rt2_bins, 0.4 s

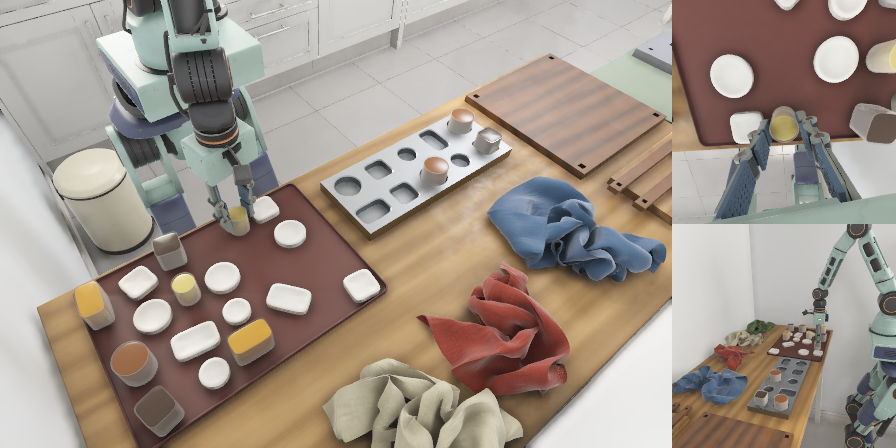R 362 -72 53, 0 0 -100, 17 -99 0, 37. Base. Camera 868 -256 669, -48 40 -78, 62 79 2

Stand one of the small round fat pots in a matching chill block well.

0 128 129 133 128 128 128 254 128 128 128
